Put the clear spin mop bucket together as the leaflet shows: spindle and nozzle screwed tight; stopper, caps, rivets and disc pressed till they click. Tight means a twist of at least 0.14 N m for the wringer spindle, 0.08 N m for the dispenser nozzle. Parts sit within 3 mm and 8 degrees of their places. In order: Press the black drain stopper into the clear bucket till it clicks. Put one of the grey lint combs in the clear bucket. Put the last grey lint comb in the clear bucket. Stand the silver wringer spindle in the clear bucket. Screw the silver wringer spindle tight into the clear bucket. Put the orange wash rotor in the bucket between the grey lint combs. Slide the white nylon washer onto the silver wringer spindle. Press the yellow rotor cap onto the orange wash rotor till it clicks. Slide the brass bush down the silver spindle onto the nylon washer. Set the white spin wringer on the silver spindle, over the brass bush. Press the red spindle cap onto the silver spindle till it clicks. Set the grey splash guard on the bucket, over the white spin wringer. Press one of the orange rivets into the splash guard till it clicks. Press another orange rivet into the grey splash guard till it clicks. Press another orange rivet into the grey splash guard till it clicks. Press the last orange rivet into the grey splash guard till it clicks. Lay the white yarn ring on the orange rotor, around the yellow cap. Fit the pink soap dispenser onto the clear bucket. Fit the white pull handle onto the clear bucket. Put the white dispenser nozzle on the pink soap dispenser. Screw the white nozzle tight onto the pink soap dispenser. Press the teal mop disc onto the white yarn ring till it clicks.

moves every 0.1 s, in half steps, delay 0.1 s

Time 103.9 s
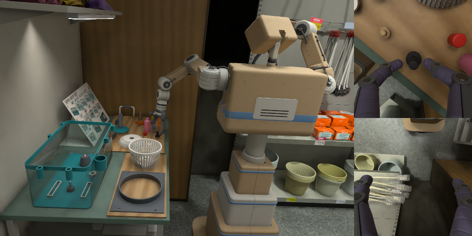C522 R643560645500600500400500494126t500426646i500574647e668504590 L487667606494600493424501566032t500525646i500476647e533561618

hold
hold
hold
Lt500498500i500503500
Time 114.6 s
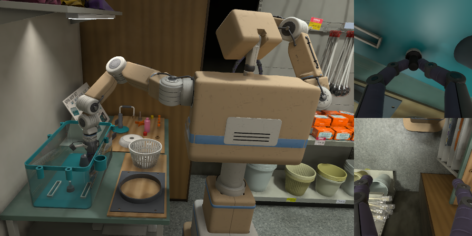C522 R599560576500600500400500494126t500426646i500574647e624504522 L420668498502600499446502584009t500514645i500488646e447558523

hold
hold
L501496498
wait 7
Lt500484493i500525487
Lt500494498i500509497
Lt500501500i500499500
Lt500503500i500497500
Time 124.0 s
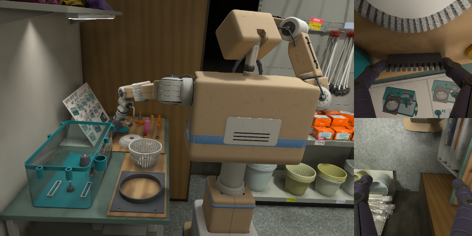C522 R599560577500600500400500494126t500426646i500574647e624504522 L421671591465593507480500402085t500553646i500452647e471585540

L507420495502472501500e503456513
L505398494500456503500e495442512
L504390493500446500500e492434506
L506388492498442499500
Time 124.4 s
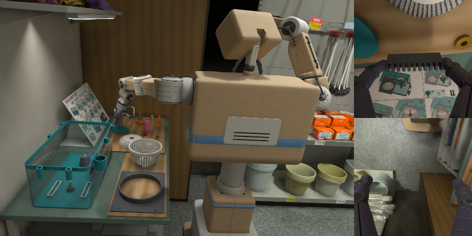C522 R599560577500600500400500494126t500426646i500574647e625503522 L420657591463593501500501400085t500553646i500452647e471576543

L506388489498440499500
L502388481500440500500
L496400463500442500500
L489410441499440502500
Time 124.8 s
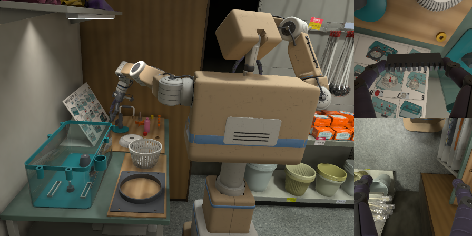C522 R599560577500600500400500494126t500426646i500574647e624504522 L420634590467593486541501409085t500553646i500452647e469562543

L481436419499440502500
L474460406499442502500
L470478398500442500500
L468490394500442500500
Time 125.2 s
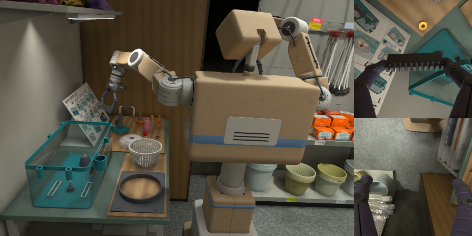C522 R599560576500600500400500494126t500426646i500574647e624504522 L416620575476593474576501435085t500553646i500452647e467549540

L468496391497440500500
L468496391497440500500
L470498395500442500500
L473502395500442500500
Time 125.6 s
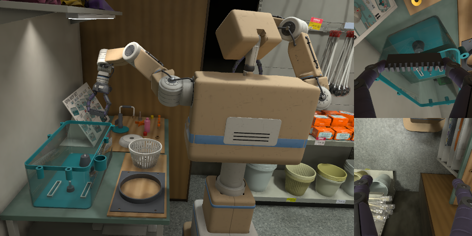C522 R599560577500600500400500494126t500426646i500574647e624504522 L409620553490593466596500473085t500553646i500452647e462542534

L478508391499442502500
L485516392499444502500
L495524395500442500500
L503534396500442500500
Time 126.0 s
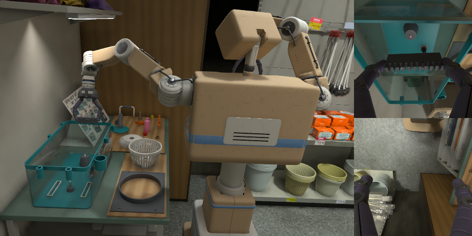C522 R599560576500600500400500494126t500426646i500574647e624504522 L405622531505594465599500514085t500553646i500452647e455538525

L509542398500442500500
L516546402499442502500e466500454
L522550404499442502500e465504451
L524548408500444500500
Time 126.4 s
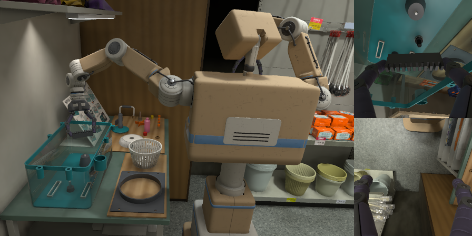C522 R599560577500600500400500494126t500426646i500574647e624504522 L406632510519594471584500555085t500553646i500452647e448538516

L522550407500442500500
L521552406500442500500
L521552408500444500500
L525554409500444500500
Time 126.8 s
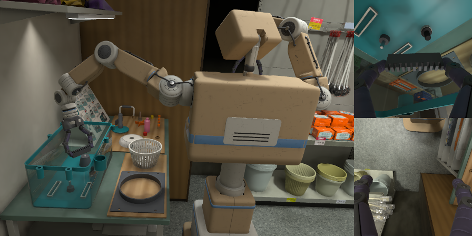C522 R599560576500600500400500494126t500426646i500574647e624504522 L411643491530594481553500585085t500553646i500452647e441541503

L530558416499444502500
L534564424499444502500
L537562442500450500500
L539556462502464501500
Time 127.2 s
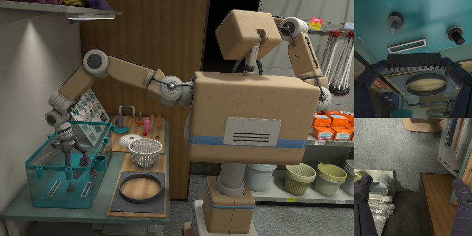C522 R599560576500600500400500494126t500426646i500574647e624504522 L417656474535593495515500599085t500553646i500452647e435548488

L530538483500480503500
L516516493499492502500
hold
L501496498
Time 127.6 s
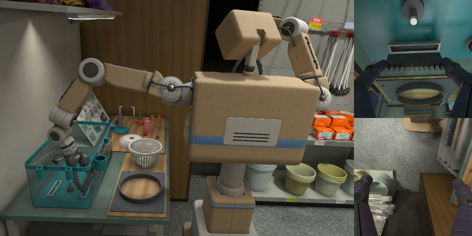C522 R599560576500600500400500494126t500426646i500574647e624504522 L423665469535594501496500600085t500553646i500452647e433553483

hold
L500498497
L498504499
L499506502
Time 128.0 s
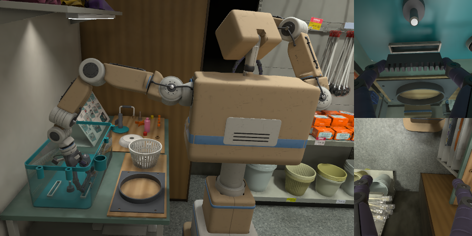C522 R599560576500600500400500494126t500426646i500574647e624504522 L422666469535594501496500600085t500553646i500452647e433553483

L499508502
L498508499
L500508497
L501508498
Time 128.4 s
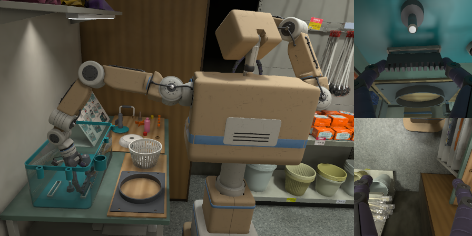C522 R599560577500600500400500494126t500426646i500574647e624504522 L422668469535593501496500600085t500553646i500452647e433555482

L501508498
L503508500
L503508500
L501510498
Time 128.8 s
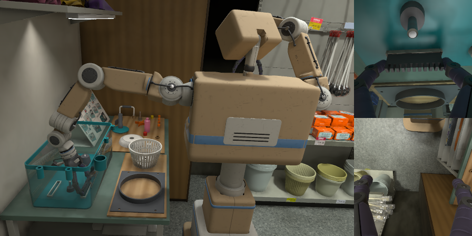C522 R600560576500600500400500494126t500426646i500574647e624504522 L422670469535593501496500600085t500553646i500452647e432557481

L501496498
hold
hold
hold
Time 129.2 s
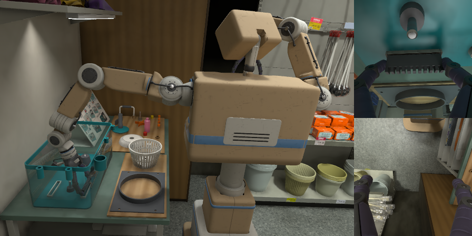C522 R599560576500600500400500494126t500426646i500574647e624504522 L422670469535594501496500600085t500553646i500452647e432557481

hold
hold
L501478498
L501462498
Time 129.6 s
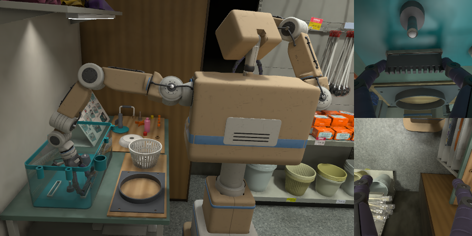C522 R599560576500600500400500494126t500426646i500574647e624504522 L422670469535594501496500600085t500553646i500452647e432557481

L501468498
hold
hold
hold
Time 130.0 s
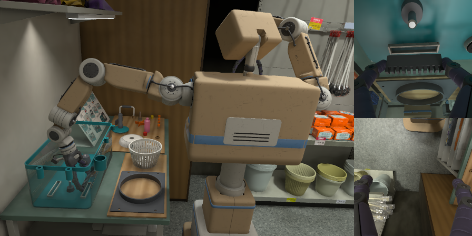C522 R599560577500600500400500494126t500426646i500574647e624504522 L422665469535594501496500600085t500553646i500452647e433553483

L501500498501498498500
L504504498501498496500
L504508498501500493500
L503508497501500493500
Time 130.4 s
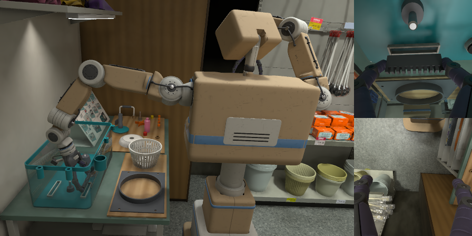C522 R599560576500600500400500494126t500426646i500574647e624504522 L422666469537593502496500600085t500553646i500452647e433555482

L501508498499498494500
L503508500501498496500
L503508500
L504508498
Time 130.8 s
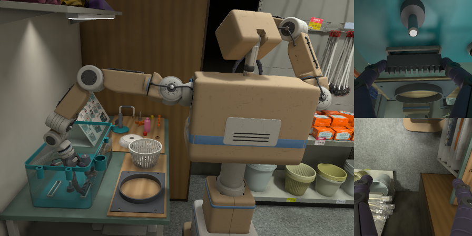C522 R599560576500600500400500494126t500426646i500574647e624504522 L422669469541591503495500600085t500553646i500452647e432559480

L503510497
L501510498
L501508498
L501508498
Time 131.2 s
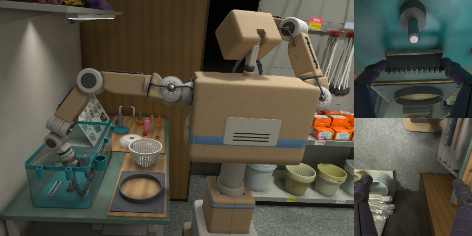C522 R599560576500600500400500494126t500426646i500574647e624504522 L422671470541591503495499600085t500553646i500452647e432561479

L501506498
L501502498
hold
L503500497500500500500
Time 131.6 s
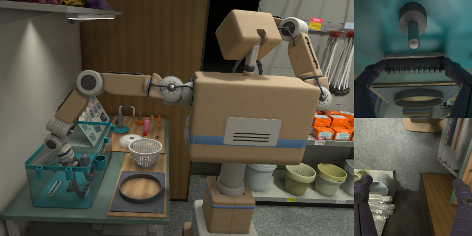C522 R599560576500600500400500494126t500426646i500574647e624504522 L422673469541591502495500600085t500553646i500452647e432562478

hold
hold
L501496498
hold
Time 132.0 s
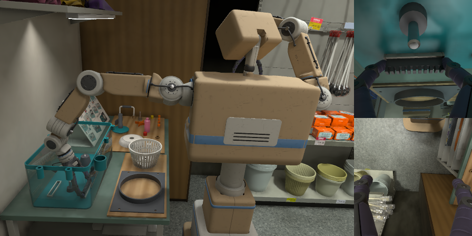C522 R599560576500600500400500494126t500426646i500574647e624504522 L422673469541591502495500600085t500553646i500452647e432563478

hold
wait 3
Lt500493501i500511500
Lt500499500i500501500
Lt500502500i500498500
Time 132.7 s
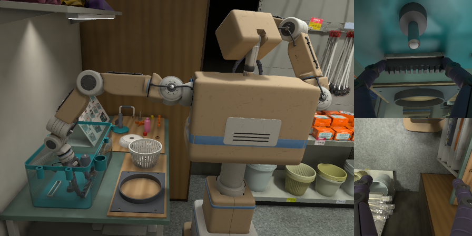C522 R599560576500600500400500494126t500426646i500574647e624504522 L422673469541591502495500600085t500553646i500451647e432562478

Lt500504500i500496500
L504498498t500507500i500492500
L504498498t500505500i500491500
Lt500501500i500495500
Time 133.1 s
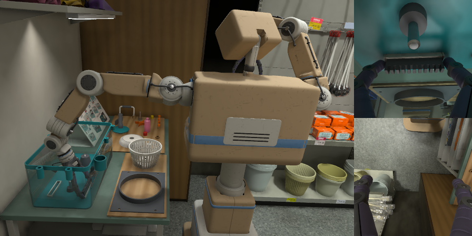C522 R599560576500600500400500494126t500426646i500574647e624504522 L422673469541591502495500600094t500558646i500447647e432562478

hold
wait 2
L501482498
L501452498
L503428513500502503500
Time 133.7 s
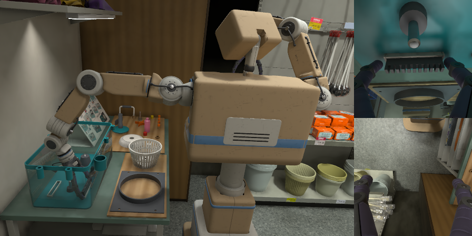C522 R599560576500600500400500494126t500426646i500574647e624504522 L422672469541591502495500600100t500559646i500442647e432562479

L504418539501506506500
L503420562499506507500
L502420577499508507500
L502422579501508508500
